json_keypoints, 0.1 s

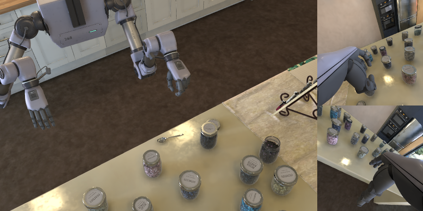R 423 -259 300, 0 0 -100, 100 0 0, 96, tips 15 -12 123, 26 105 124, 5 106 125, -16 106 122, -40 102 103. L 581 261 334, 25 -22 -94, -96 -22 -20, 14, tips 16 -27 108, 23 -67 109, 5 -44 74, -11 -40 66, -27 -37 60. Base. Camera 1456 -124 1335, -63 22 -75, 39 92 -6
{"right": {"points": [423.0, -258.6, 419.7, 365.4, -258.6, 299.5, 481.4, -258.4, 299.9], "thumb": [15.0, -12.0, 123.1], "index": [25.9, 105.4, 124.4], "middle": [5.0, 106.3, 125.3], "ring": [-16.1, 106.2, 121.7], "little": [-39.7, 102.0, 103.2]}, "left": {"points": [550.9, 287.1, 447.0, 564.6, 257.6, 330.3, 596.6, 264.9, 337.0], "thumb": [15.6, -26.7, 108.3], "index": [22.7, -66.8, 109.4], "middle": [5.0, -43.8, 74.3], "ring": [-11.3, -40.1, 66.1], "little": [-27.0, -37.4, 60.0]}, "base": [0.0, 0.0, 0.000]}

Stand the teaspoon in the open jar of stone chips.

{"right": {"points": [422.7, -257.4, 419.4, 365.1, -257.3, 299.2, 481.1, -257.2, 299.6]}, "left": {"points": [550.6, 288.3, 447.2, 564.1, 258.7, 330.4, 596.6, 266.1, 337.2], "thumb": [15.5, -26.7, 108.3], "index": [22.5, -66.9, 109.4], "middle": [5.0, -43.8, 73.7], "ring": [-11.3, -40.0, 66.8], "little": [-27.0, -37.7, 60.4]}, "base": [-0.6, -13.8, -0.003]}
